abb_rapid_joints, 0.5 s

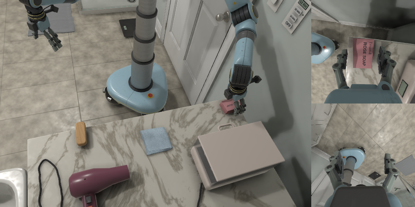R joints 29 0 85 0 -113 0, 516 -241 920, 0 0 -100, 0 -100 0, 104. L joints 9 51 76 37 -99 -52, 340 632 885, -22 19 -96, 65 76 0, 82. Torso joints 541. Camera 1044 517 1694, -53 -18 -83, -47 88 11
T_ROB_R: MoveAbsJ [28.7,0.0,84.7,0.0,-112.7,0.0], vmax, fine, tool0;
T_ROB_R: g_MoveTo 104.0;
T_ROB_L: MoveAbsJ [8.5,50.5,75.8,36.6,-99.0,-52.0], vmax, fine, tool0;
T_ROB_L: g_MoveTo 81.8;
Set_torso [540.9];

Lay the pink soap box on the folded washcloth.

T_ROB_L: MoveAbsJ [8.6,49.8,74.7,35.8,-98.0,-52.6], vmax, fine, tool0;
